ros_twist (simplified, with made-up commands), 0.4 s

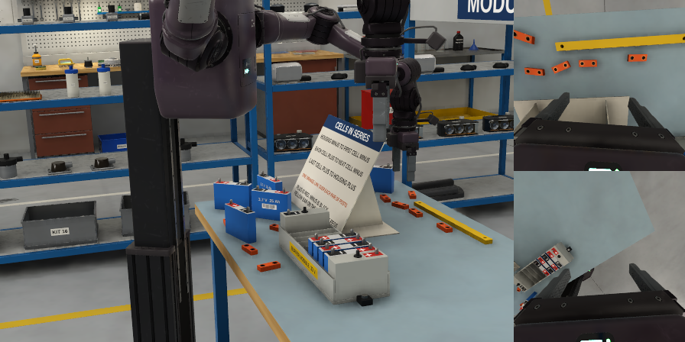R 454 -379 417, 0 0 -100, 0 -100 0, 110. L 480 401 144, 0 -1 -100, 35 -94 1, 110. Base. Camera 508 -1556 638, -22 95 -24, 98 22 -3

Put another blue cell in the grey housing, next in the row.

right_twist: {linear: {x: 0.000, y: 0.001, z: 0.000}, angular: {x: 0.00, y: 0.00, z: 0.00}}
right_gripper: {position: 0.110}
left_twist: {linear: {x: -0.083, y: 0.265, z: -0.003}, angular: {x: 0.01, y: -0.01, z: 0.80}}
left_gripper: {position: 0.110}
cmd_vel: {linear: {x: 0.000, y: 0.000}, angular: {z: 0.000}}
